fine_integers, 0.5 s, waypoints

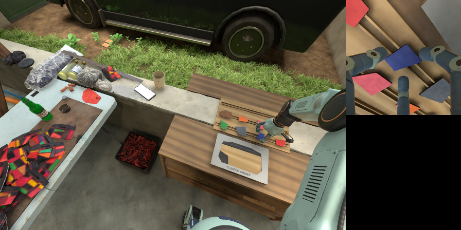R 563 -77 41, 0 0 -100, -37 93 0, 51, tips 0 -34 147, 29 17 147, -29 17 147. Base. Camera 33 239 808, 49 22 -84, 42 -91 0
56347,-7687,4072,-5966,30793,16,5091,0,-3376,14669,2878,1671,14679,-2878,1680,14675,0,0,0

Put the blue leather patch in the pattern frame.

56247,-7621,3094,-5968,30786,10,1085,0,-1744,14481,1357,754,14406,-1341,761,14401,0,1,0
